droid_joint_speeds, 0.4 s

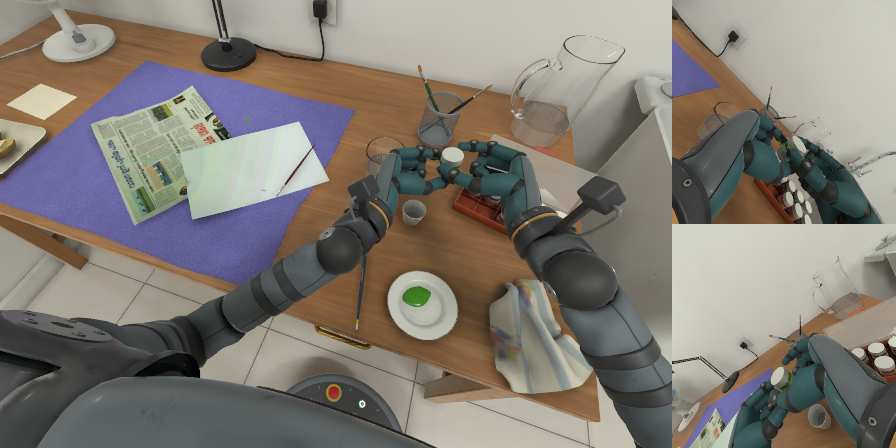R joints 16 40 -30 124 18 -34 110, 486 -46 942, 36 91 -21, 93 -37 -1, 27, tips 14 17 124, 15 76 125, 7 43 74, -10 40 66, -21 40 59. L joints 10 17 -39 117 -27 -35 131, 484 -34 921, 52 -85 -6, -85 -52 0, 13, tips 17 -27 124, 16 -65 125, 7 -45 62, -10 -43 56, -22 -42 51. Torso joints 653. Camera 119 21 1280, 50 17 -85, 32 -95 0

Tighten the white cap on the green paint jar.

[0.00, -0.01, 0.00, 0.00, 0.00, -0.01, 0.00, 0.73, 0.001, 0.006, 0.000, 0.000, -0.007, -0.001, 0.000, 0.000, 0.000, 0.000, 0.000, 0.000, 0.000, 0.000, 0.000, 0.00, 0.00, 0.00, 0.00, 0.00, 0.00, 0.00, 1.00, 0.000, 0.000, 0.000, 0.000, 0.000, 0.000, 0.000, 0.000, 0.000, 0.000, 0.000, 0.000, 0.000, 0.000, 0.000, 0.000]
